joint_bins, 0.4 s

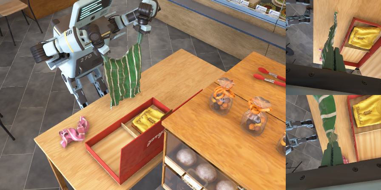R joints 155 32 -97 90 -47 92 -28, 449 -105 455, 0 26 -97, 100 -1 -1, 2. L joints 150 40 -90 93 128 -97 -30, 447 161 454, 0 -27 -96, 100 0 0, 2. Torso joints 435. Base. Camera 1579 -834 1433, -54 48 -69, 68 73 -2

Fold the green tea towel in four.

128 128 128 128 128 128 128 13 128 128 128 128 128 128 128 12 128 128 128 128
